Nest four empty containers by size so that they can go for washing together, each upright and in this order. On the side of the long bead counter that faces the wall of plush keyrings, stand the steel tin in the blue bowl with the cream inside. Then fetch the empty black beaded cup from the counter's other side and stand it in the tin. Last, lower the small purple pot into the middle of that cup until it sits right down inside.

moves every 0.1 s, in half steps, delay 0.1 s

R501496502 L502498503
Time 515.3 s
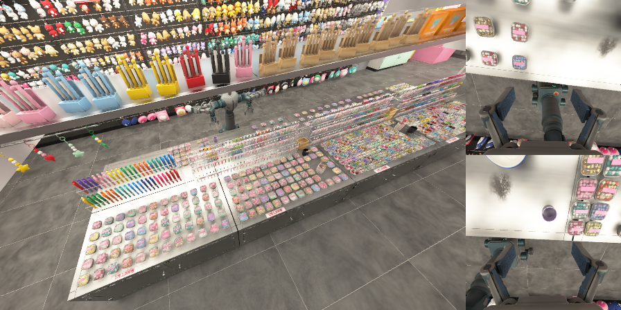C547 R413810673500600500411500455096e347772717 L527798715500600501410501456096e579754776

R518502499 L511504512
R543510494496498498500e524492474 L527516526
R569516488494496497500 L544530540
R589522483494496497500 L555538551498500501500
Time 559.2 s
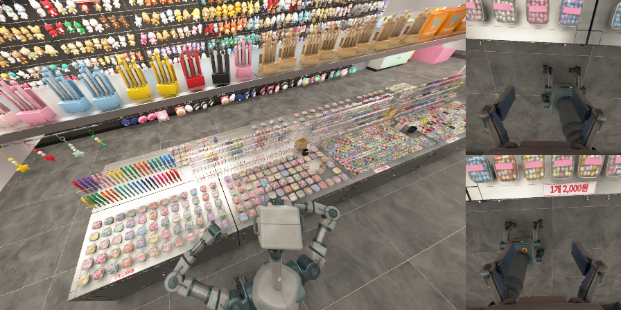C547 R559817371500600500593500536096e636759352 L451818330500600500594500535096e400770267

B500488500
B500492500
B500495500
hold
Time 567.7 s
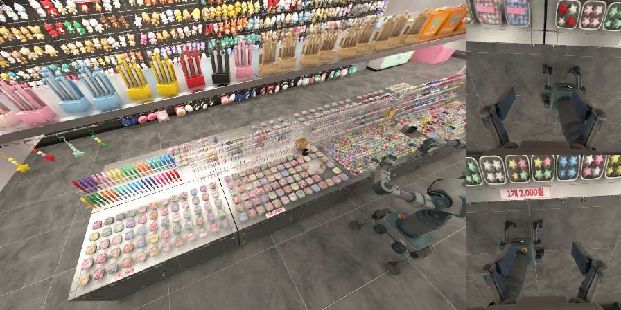C547 R913817507501600500594499535096e993759488 L806818466500600500594500535096e757769404

B507467500
B508463500
B508458500
B508454500
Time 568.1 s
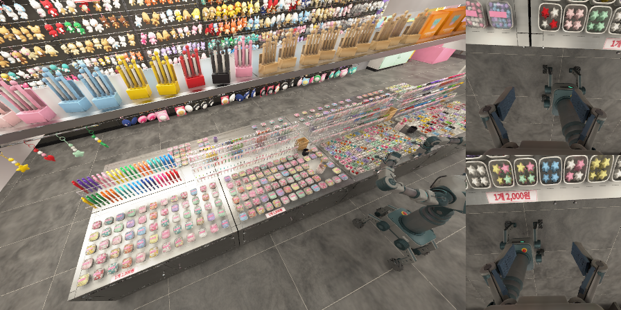C547 R926817515500600500594500535096e999759496 L819818474500600500594500535096e770769412

B509450500
B510447500
B511443499
B512440499
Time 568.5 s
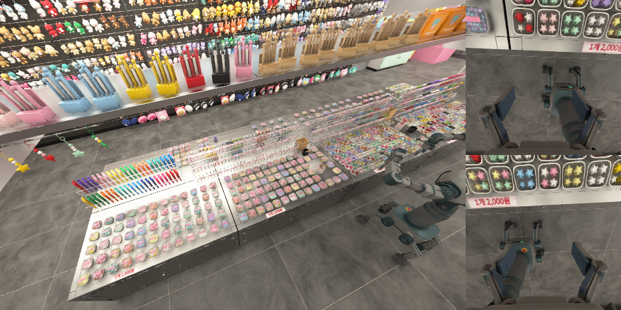C547 R946817526500600500594500535096e999759507 L838818486500600500594500535096e789769424

B513437500
B513435500
B513433500
B513431500
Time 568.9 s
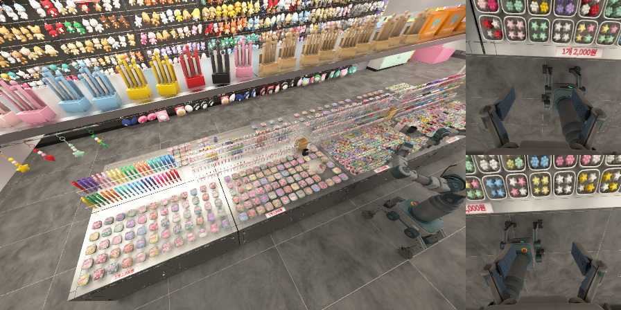C547 R970817541500600500594500535096e999759522 L862818501500600500594500535096e813769439

B513430500
B513429499
B514428499
B514428500
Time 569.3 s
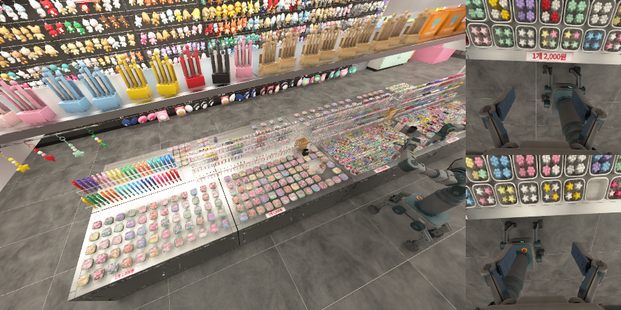C547 R997817558500600500594500535096e999759538 L889818517500600500594500535096e840769455

B514429500
B513430500
B513431500
B513432499
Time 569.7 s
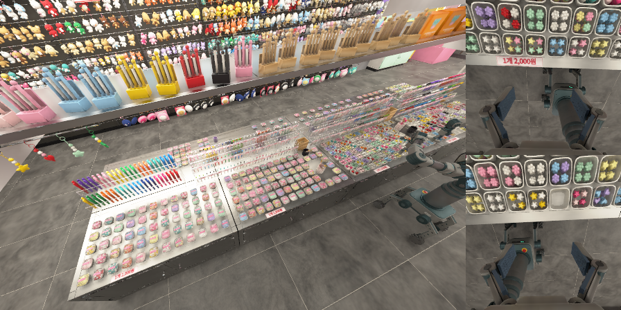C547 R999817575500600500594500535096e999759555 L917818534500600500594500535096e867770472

B513434499
B512436500
B512439500
B511442500
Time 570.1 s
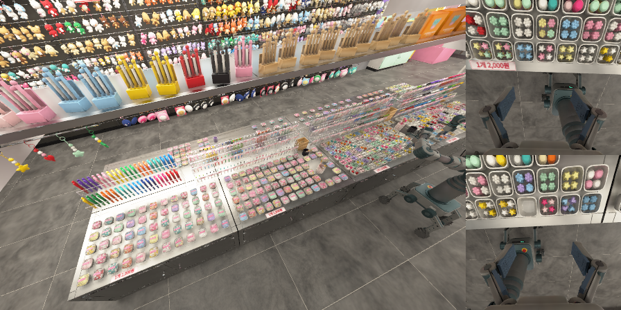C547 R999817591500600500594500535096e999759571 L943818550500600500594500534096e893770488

B510445500
B510448500
B510452499
B508456499
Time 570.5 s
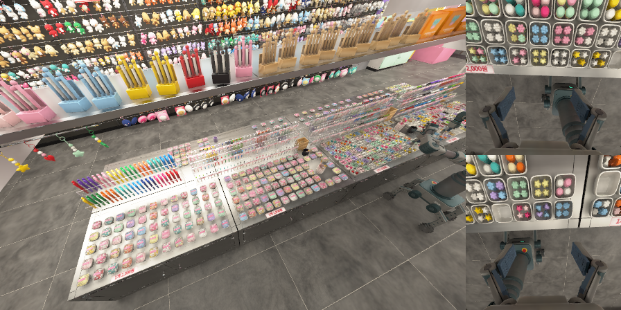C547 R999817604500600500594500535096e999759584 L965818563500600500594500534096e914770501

B507461500
B507465500
B506470500
B505475500
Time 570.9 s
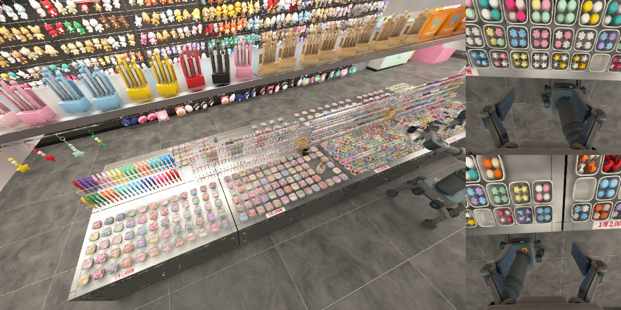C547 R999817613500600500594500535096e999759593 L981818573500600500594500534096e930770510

B504480500
B503485500
B502490500
B501495500
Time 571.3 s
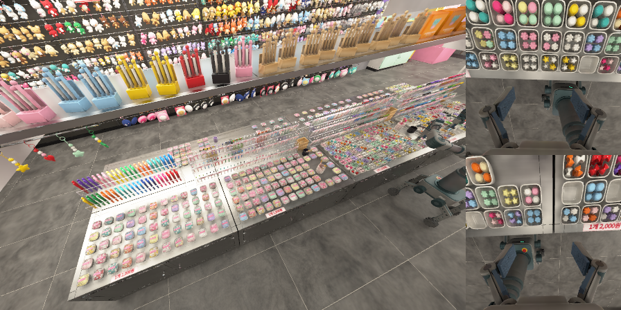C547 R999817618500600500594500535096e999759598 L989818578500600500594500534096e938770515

hold
hold
hold
hold
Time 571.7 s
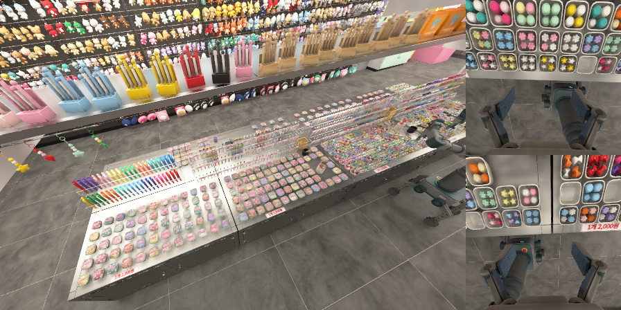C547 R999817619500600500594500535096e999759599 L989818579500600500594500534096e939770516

hold
R493508520
R483520542
R476532558
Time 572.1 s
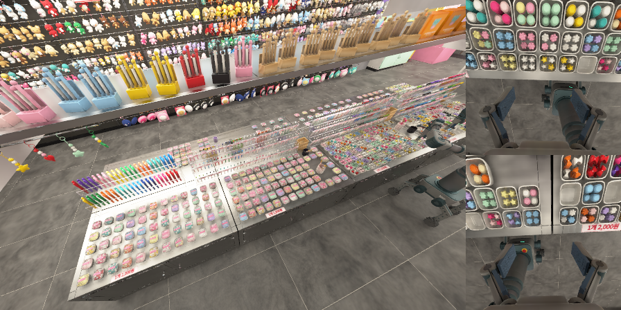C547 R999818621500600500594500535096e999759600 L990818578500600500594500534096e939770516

R471538570
R471540577e447516535
R471542577e443512533
R469542578501500502500
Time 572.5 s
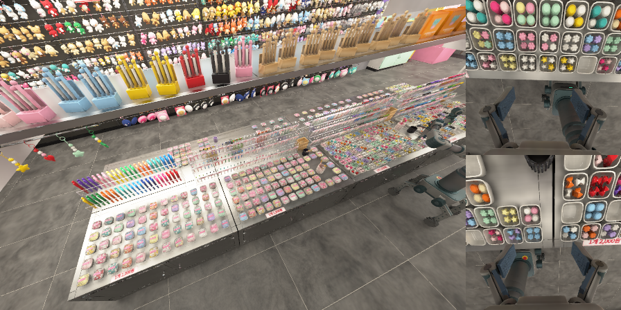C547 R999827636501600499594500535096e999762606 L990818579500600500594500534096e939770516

R469540578
R469540578
R470542575
R471540574
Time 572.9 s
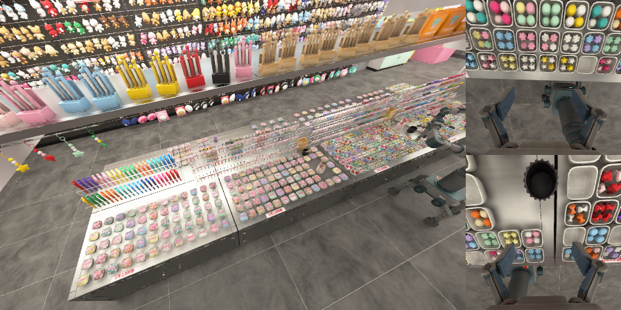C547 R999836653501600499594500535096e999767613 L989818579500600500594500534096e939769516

R473536569501500502500e427532521
R478528554
R486518536
R494508517
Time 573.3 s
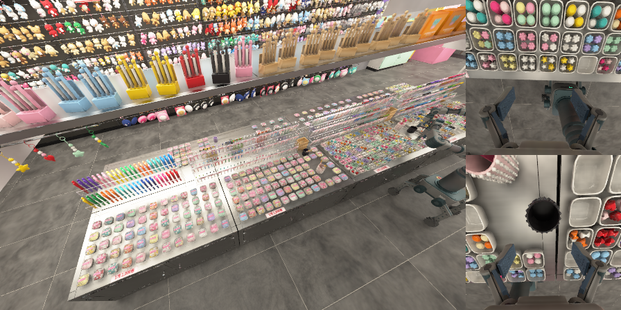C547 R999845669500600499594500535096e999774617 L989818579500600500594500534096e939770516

R497500506
hold
hold
hold
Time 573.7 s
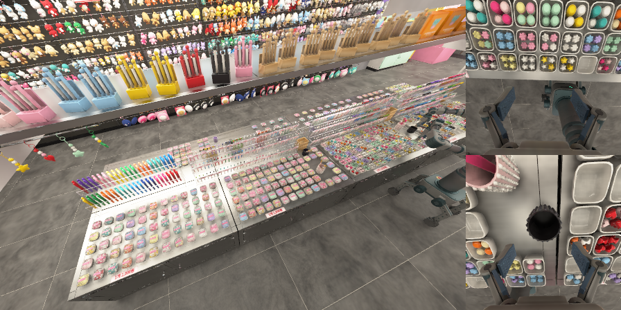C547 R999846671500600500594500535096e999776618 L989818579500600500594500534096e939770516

R498516517
R495536531
R493544525
R498538513
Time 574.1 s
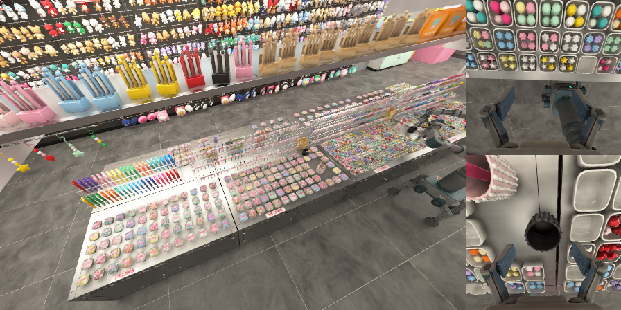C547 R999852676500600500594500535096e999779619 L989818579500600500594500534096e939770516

R501520502
R502506499
hold
R501498497500502500500
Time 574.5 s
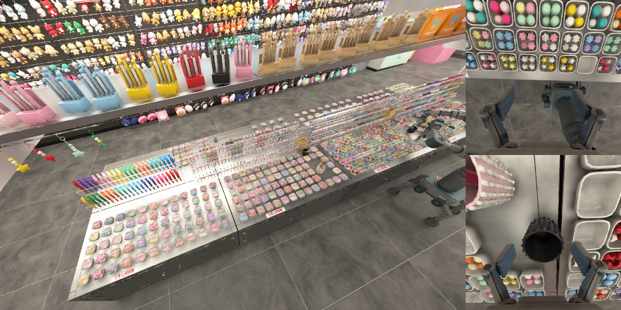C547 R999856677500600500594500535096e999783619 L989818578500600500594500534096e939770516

R502498496500502500464
hold
hold
hold
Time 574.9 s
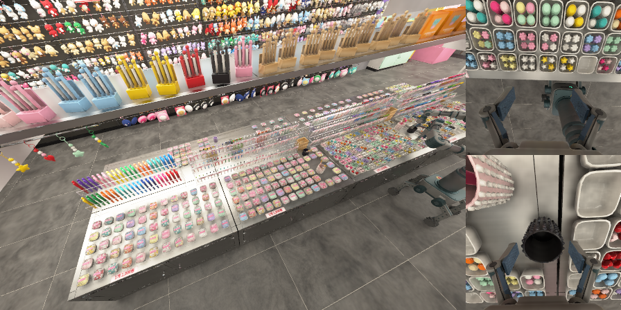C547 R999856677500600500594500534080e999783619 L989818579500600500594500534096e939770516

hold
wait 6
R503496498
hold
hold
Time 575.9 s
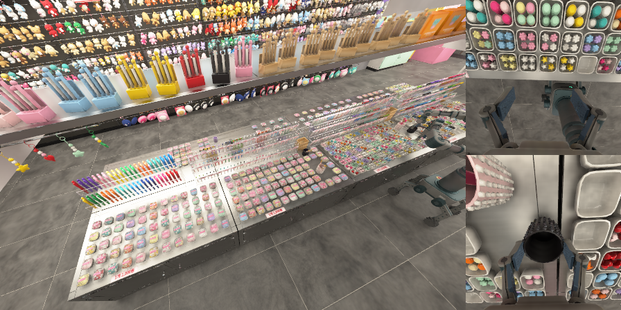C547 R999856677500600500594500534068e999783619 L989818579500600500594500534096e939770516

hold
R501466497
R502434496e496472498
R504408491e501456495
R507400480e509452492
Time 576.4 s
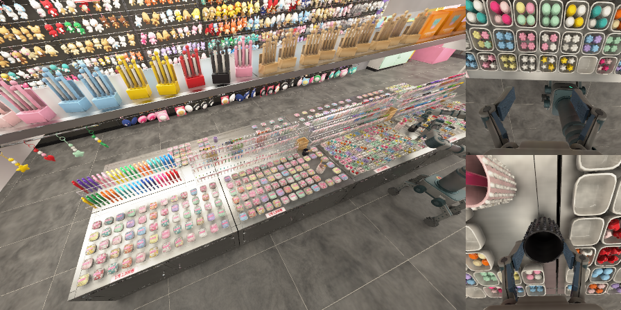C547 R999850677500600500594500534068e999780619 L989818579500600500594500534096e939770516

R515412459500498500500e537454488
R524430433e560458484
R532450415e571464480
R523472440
